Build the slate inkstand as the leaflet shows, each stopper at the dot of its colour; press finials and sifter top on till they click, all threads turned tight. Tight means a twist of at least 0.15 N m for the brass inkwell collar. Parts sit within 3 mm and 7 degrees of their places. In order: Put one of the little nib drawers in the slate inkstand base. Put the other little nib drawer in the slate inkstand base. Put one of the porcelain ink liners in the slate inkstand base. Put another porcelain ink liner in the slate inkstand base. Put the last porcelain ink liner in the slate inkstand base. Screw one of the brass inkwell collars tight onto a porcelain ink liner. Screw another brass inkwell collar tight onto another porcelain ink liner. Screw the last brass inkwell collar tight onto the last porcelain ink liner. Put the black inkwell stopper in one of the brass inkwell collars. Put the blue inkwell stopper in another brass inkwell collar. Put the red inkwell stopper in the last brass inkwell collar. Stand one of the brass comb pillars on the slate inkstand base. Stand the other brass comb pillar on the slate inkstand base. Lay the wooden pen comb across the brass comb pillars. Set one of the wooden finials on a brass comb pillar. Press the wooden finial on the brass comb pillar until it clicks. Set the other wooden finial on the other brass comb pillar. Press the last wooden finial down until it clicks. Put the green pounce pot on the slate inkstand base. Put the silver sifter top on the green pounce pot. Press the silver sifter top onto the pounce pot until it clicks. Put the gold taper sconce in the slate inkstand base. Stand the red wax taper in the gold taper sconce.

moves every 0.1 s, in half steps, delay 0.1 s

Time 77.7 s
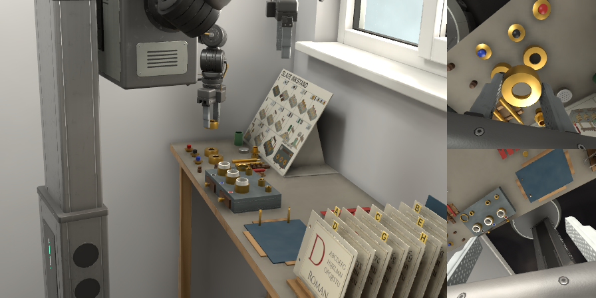C518 R536567643500600500502500400110e543461590 L493649772500600501551499586048e440553785

L518490374499494502500e573496480
L518496374500494500500e585490473
L518502374500494500500e592500463
L518506376e599498454
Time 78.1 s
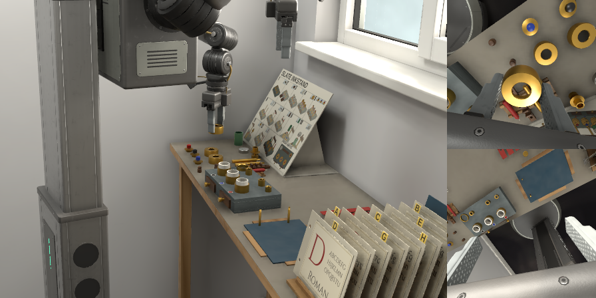C518 R536567643500600500502500400110e543461590 L496646746500600501547499588048e454553781

L515512377498496501500e598510443
L518514384498494499500e592516437
L516518390e589514430
L513520408500498500500e576514433
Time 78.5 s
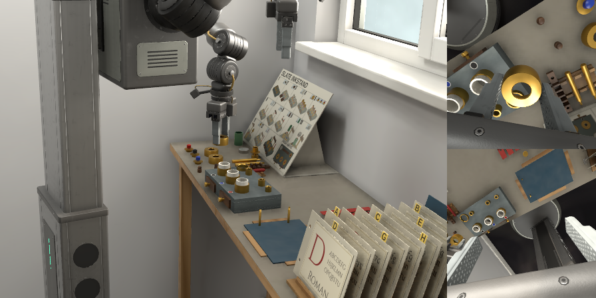C518 R536567643500600500502500400110e543461590 L500648722500600500544500590048e474554770

L509522428500498500500e554520443
L507526456
L503526482
L499518498
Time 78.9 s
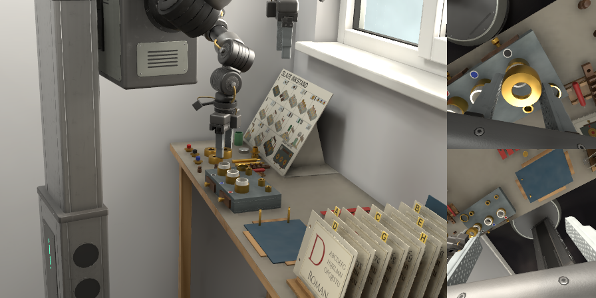C518 R536567643500600501502501400110e543461590 L503653706500600500543500590048e486558758

hold
hold
hold
hold
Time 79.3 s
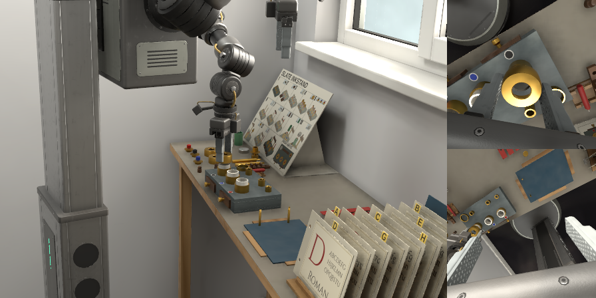C518 R536567644500600500502500400110e543461590 L503655706500600500543500590048e485560758

hold
L502506499
L503514497
L501516496
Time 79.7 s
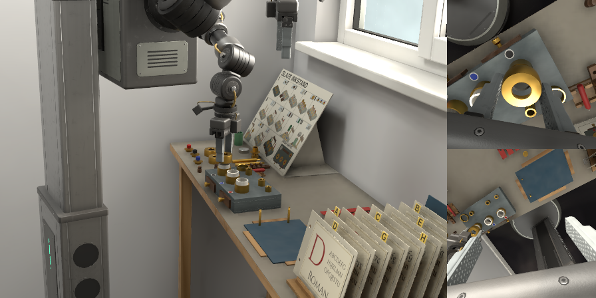C518 R536567643500600500502500400110e543461590 L503656706500600500543500590048e485560758

L501512498
L500510500
L500512500
L499512502
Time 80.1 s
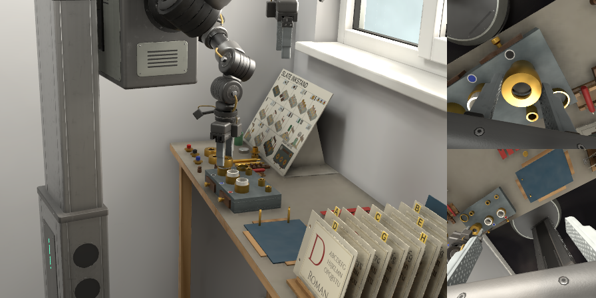C518 R536567643500600500502500400110e543461590 L503659705500600500543500590048e485563757

L500510500
L498508499
L498508499500508500500
L500506500500546500500
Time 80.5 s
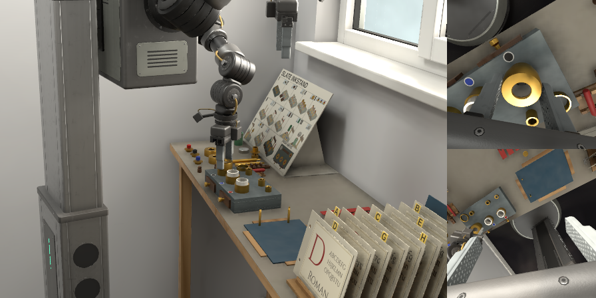C518 R536567643500600500502500400110e543461590 L503661705500600500543500590048e485564756

L501504498500588500500e514484494
L500504500500614500500
L500504500500620500500
L500504500502620501500e517478491
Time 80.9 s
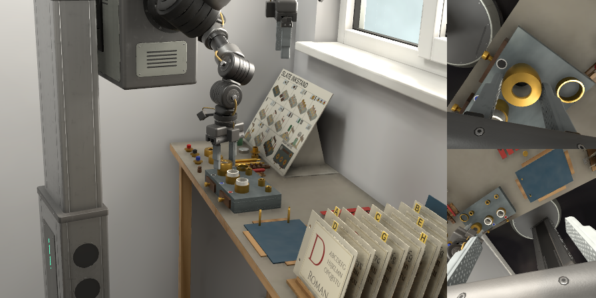C518 R536567643500600500502500400110e543461590 L503661705500600500582500558048e487562756

L500504500502620501500
L500504500500620500500
L500504500500620500500
L502502501500620500500
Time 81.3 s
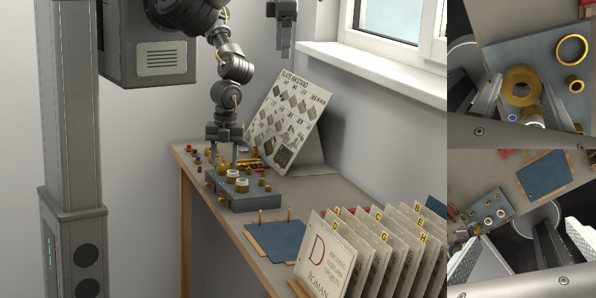C518 R536567643500600501502501400110e543461590 L503661705500600500597500477048e489557754

L502502501500622500500e506494495
L502502501500620500500
L502502501500618500500e498506499
L502502499500618500500
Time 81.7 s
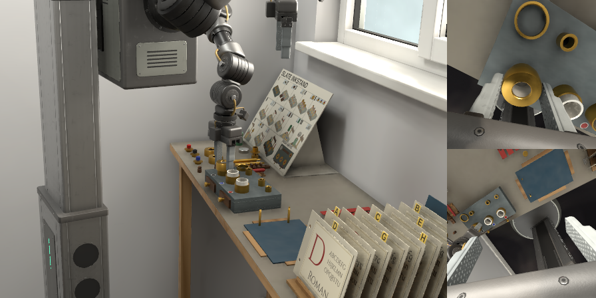C518 R536567643500600500502500400110e543461590 L503662706500600500547500412048e491555754

L502502499500620500500e498506499
L502502499500620500500
L502502499500620500500e501502498
L502502499500620500500e498506501
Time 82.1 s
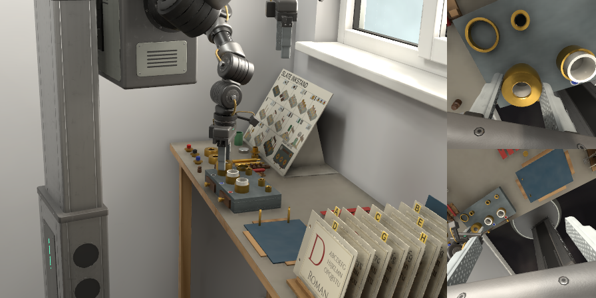C518 R536566643500600500502500400110e543461590 L503662706500600500467500406048e491555754

L502502499500620500500
L503502497500618500500e500502500
L503502497500616500500
L503502497498600499500
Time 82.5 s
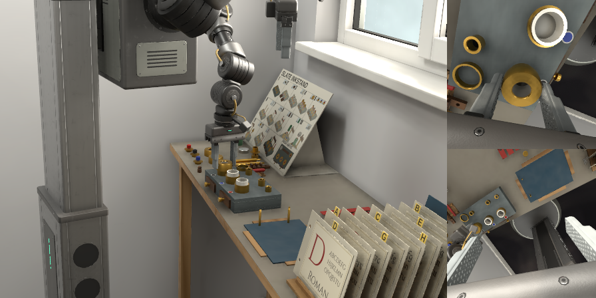C518 R536566643500600500502500400110e543461590 L503662706500600500407500462048e491555753

L503502497498580499500e498504501
L501502496498548499500
hold
hold
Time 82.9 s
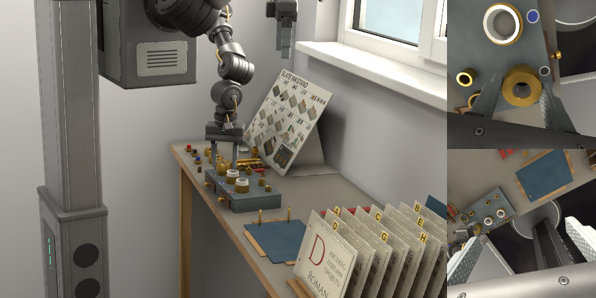C518 R536567643500600500502500400110e543461590 L503662706500600500402500517048e491555754

hold
L501502496500500500510
L501502496500500500509
hold
hold
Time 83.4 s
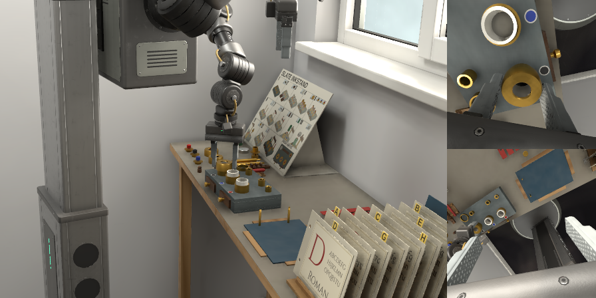C518 R536567643500600500502500400110e543461590 L503662706500600500402500519057e491555753

L499500502500476500500
L497498503500430500500
L497498503500396500500
L498500501500384500500
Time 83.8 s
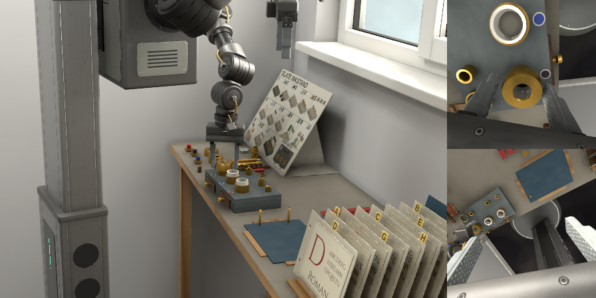C518 R536567643500600500502500400110e543461590 L503662706500600500400500497057e490557754

L500500500501382498500
L498500499500382500500e486520506
L501500498500382500500
L500500500500382500500
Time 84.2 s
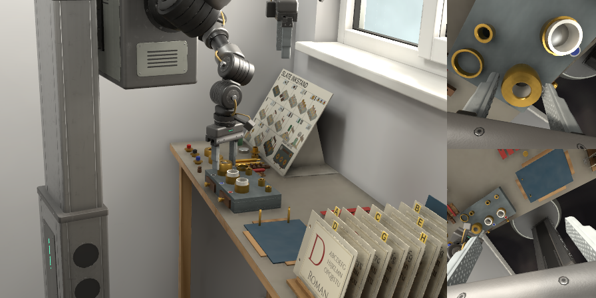C518 R536567643500600500502500400110e543461590 L503662706500600500435500424057e486561756

L500500500500382500500
L500500500500382500500
L500500500500382500500e489516503
L500500500502382501500
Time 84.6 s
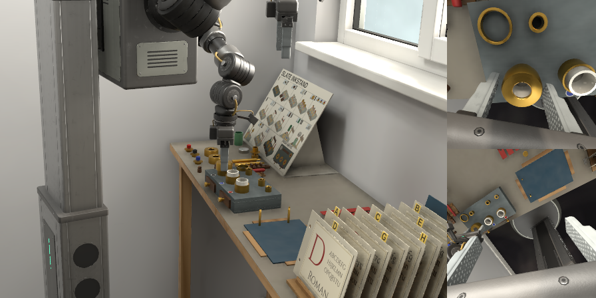C518 R536567643500600500502500400110e543461590 L503662706500600499513500401057e483566757

L500500500502380501500
L498500499500382500500e494510500
L498500499500382500500e502496501
L500500500500382500500
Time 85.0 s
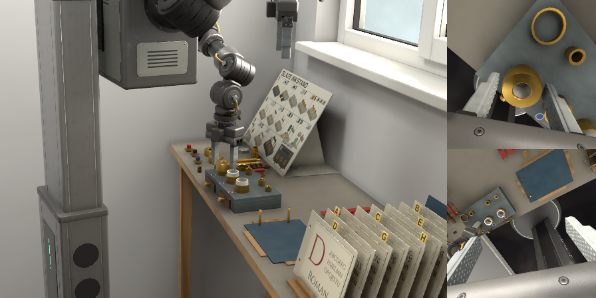C518 R536567643500600500502500400110e543461590 L503662706500600500582500443057e481569757

L500500500500382500500e502496501
L500500500500382500500e504494499
L502498501500382500500
L501500498500380500500e501502498
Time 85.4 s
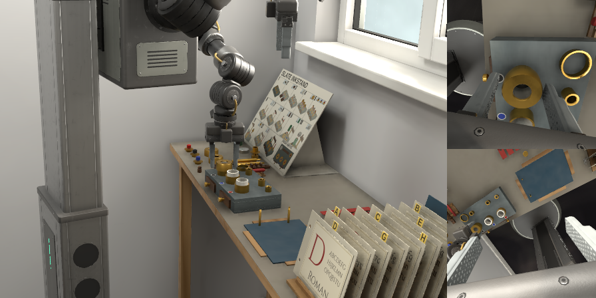C518 R536567643500600500502500400110e543461590 L503662706500600500597500523057e482568757

L498500499500390500500e502496501
L500500500500410500500
L500500500500440500494
L500500500500470500500
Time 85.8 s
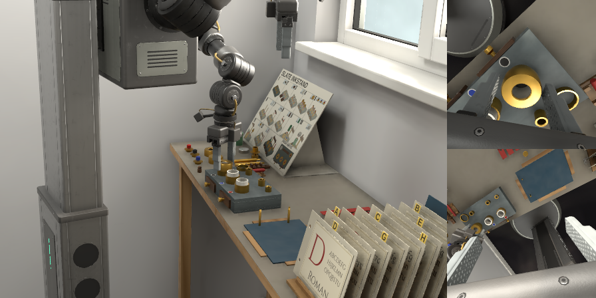C518 R536567643500600500502500400110e543461590 L503662706500600500555500584057e482569757

hold
L500500500500500500494
hold
L500500500500500500494
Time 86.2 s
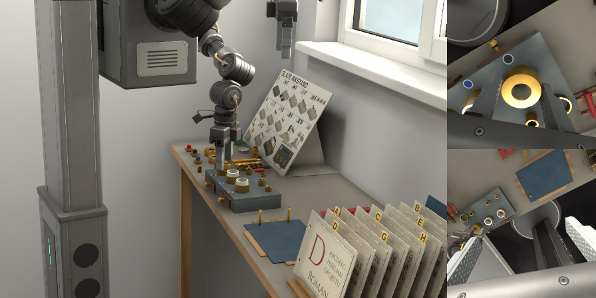C518 R536567643500600500502500400110e543461590 L503662706500600500543500590048e481569757

hold
hold
L500500500500526500500
L500500500500570500500e511484497
L500500500500604500500
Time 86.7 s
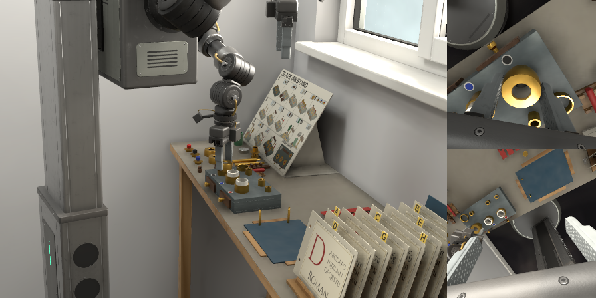C518 R536567643500600500502500400110e543461590 L503662706500600500554500584048e481569757

L500500500500616500500
L500500500500616500500
L498500499500616500500e516478494
L498500499500618500500
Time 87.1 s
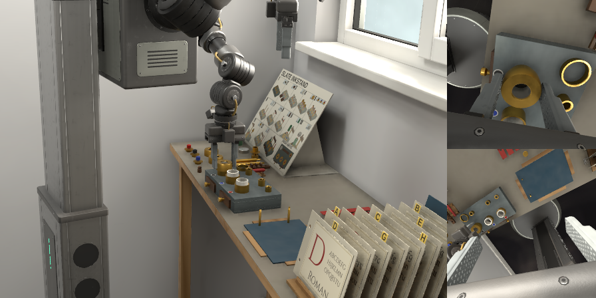C518 R536567643500600500502500400110e543461590 L503662706500600500598500520048e484565757

L498500499500618500500
L498500499500616500500
L498500499500618500500e517478491
L498500499500618500500
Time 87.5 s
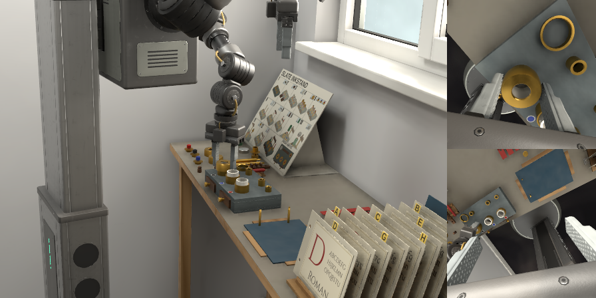C518 R536567643500600500502500400110e543461590 L503662706500600500581500441048e487561756

L498500499500618500500
L498498499500616500500
L498498499500616500500
L498498501501616498500e505492497
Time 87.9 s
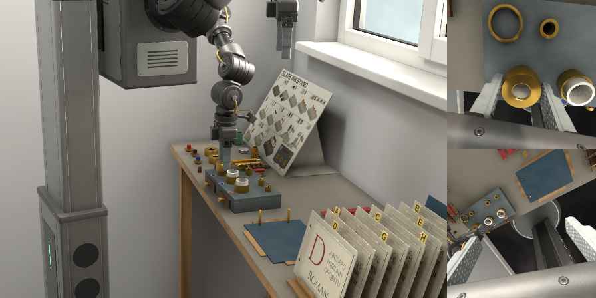C518 R536567643500600500502500400110e543461590 L503662706500600500510500401048e490557754

L498498501501616498500
L498498501500616500500e498502501
L498498501502616501500
L498498501502618501500e503498497
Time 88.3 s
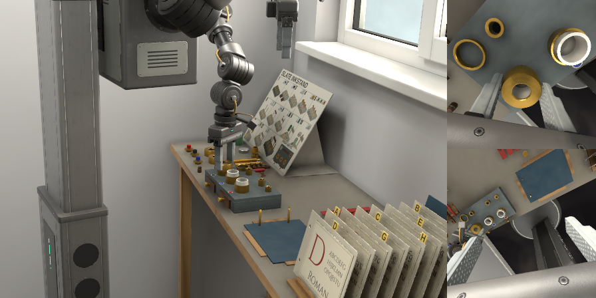C518 R536567643500600501502501400110e543461590 L503662705500600499434500425048e491556754

L498498501500616500500e498502501
L498498501500608500500
L498498501500590500500
L498498501500560500500
